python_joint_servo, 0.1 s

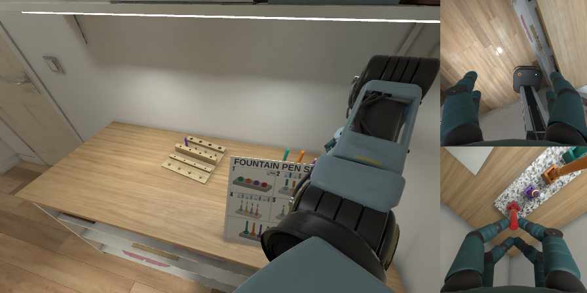R joints -14 119 -79 64 6 55 103, 116 -753 142, 0 1 -100, 98 -19 0, 9, tips 19 -13 130, 19 13 131, -19 6 131, -19 -5 131. L joints 116 42 -101 86 -71 98 -47, 509 213 340, 0 0 -100, 0 -100 0, 112, tips 19 66 131, 19 -66 131, -19 -66 131, -19 66 131. Torso joints 726. Base. Head -46 41. Camera 111 -62 634, 52 -54 -66, -72 -70 0
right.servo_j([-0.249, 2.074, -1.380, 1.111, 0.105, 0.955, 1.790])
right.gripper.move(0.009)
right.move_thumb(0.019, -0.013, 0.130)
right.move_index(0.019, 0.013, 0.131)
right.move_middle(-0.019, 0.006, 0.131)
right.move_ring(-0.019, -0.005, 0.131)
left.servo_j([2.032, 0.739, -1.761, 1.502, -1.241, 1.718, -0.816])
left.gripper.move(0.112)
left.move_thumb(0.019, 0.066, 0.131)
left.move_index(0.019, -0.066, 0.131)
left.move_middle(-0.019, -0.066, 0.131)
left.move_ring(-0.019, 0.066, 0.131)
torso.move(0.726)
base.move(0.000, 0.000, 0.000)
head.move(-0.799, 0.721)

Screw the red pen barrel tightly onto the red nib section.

right.servo_j([-0.358, 2.107, -1.403, 1.161, 0.271, 0.942, 2.312])
right.gripper.move(0.000)
right.move_thumb(0.018, -0.006, 0.128)
right.move_index(0.019, 0.003, 0.126)
right.move_middle(-0.019, -0.005, 0.125)
right.move_ring(-0.019, 0.007, 0.125)
head.move(-0.797, 0.721)
